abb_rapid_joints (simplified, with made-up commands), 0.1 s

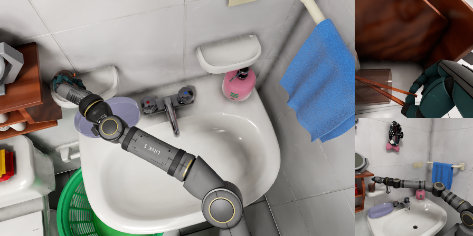R joints 7 69 75 56 -164 18 54, 738 303 306, 93 3 -38, 22 77 59, 0, tips 14 28 90, 16 44 92, 5 37 56. Torso joints 498. Camera 285 112 966, 36 -9 -93, -27 -96 -1
MoveAbsJ [6.7,68.6,75.0,55.9,-163.8,17.5,54.0], v10, fine, tool0;
g_MoveTo 0.0;
Set_thumb [14.4,28.3,90.5];
Set_index [15.8,44.4,92.1];
Set_middle [5.5,36.7,55.6];
Set_torso [497.9];

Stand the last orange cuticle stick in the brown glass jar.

MoveAbsJ [6.5,68.6,74.9,55.7,-163.7,17.5,53.9], v10, fine, tool0;
g_MoveTo 6.3;
Set_thumb [14.4,23.3,90.5];
Set_index [14.8,51.4,92.1];
Set_middle [5.5,36.7,56.6];
